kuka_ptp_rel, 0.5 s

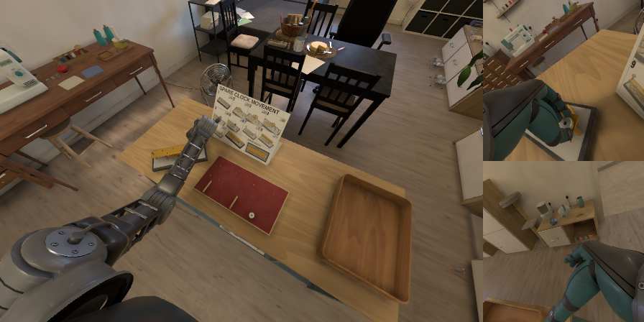R joints -56 11 68 144 55 -58 86, 254 -553 293, 78 25 -57, 9 -95 -29, 96, tips 15 -12 123, 21 106 124, 4 106 125, -13 107 122. L joints 20 21 7 81 -20 -98 79, 515 541 92, 0 0 -100, 11 -99 0, 18, tips 15 -30 124, 24 -62 125, 5 -63 125, -10 -40 63. Torso joints 417. Base. Head 36 59. Camera 215 40 786, 42 31 -85, 59 -81 0

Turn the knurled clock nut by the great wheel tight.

R: PTP_REL {A1 0.01, A2 0.05, A3 0.03, A4 -0.09, A5 0.04, A6 0.03, A7 -0.06}
L: PTP_REL {A1 -16.98, A2 14.43, A3 3.20, A4 10.55, A5 37.45, A6 29.03, A7 -47.00}
L: GRIP(2.0)
L: SET_thumb({thumb_x 0.4, thumb_y -9.8, thumb_z -4.3})
L: SET_index({index_x -0.4, index_y 4.4, index_z -1.5})
L: SET_middle({middle_x 0.3, middle_y 3.6, middle_z -1.5})
L: SET_ring({ring_x 0.0, ring_y -0.6, ring_z -5.0})
